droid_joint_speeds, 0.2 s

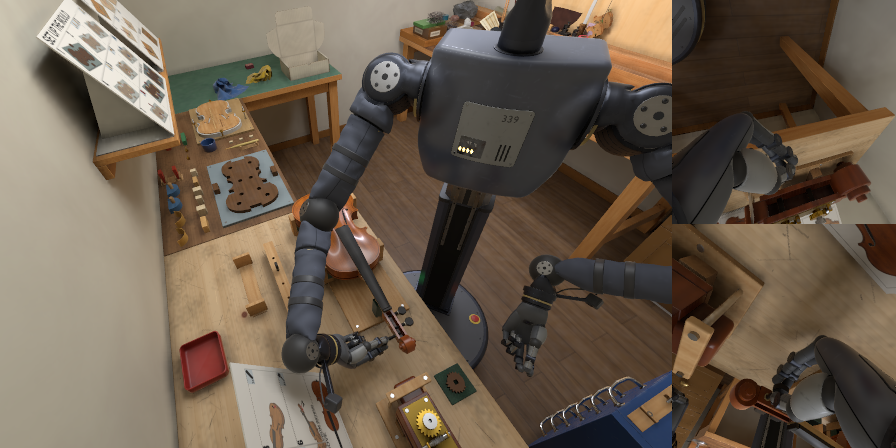R joints 41 17 -46 54 79 -104 65, 441 -83 877, -77 63 -12, 6 -12 -99, 8, tips 15 36 125, 23 58 126, 7 59 125, -10 43 56, -22 42 51. L joints 39 54 -116 124 -36 -78 -65, 360 220 877, 100 -4 0, 0 0 100, 0, tips 15 -42 124, 23 -50 126, 6 -50 125, -10 -42 60, -22 -40 55. Torso joints 807. Base. Camera 735 -12 1610, -59 -34 -73, -44 90 -6

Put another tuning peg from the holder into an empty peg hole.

[0.06, -0.03, 0.00, -0.14, -0.01, -0.01, -0.09, 0.80, 0.000, -0.027, 0.000, 0.001, 0.024, 0.000, 0.000, 0.011, 0.000, 0.001, -0.014, 0.014, 0.000, -0.010, 0.010, 0.00, 0.00, 0.00, 0.00, 0.00, 0.00, 0.00, 1.00, 0.000, 0.000, 0.000, 0.000, 0.000, 0.000, 0.000, 0.000, 0.000, 0.000, 0.000, 0.000, 0.000, 0.000, 0.000, 0.000, 0.000, 0.000, 0.00]
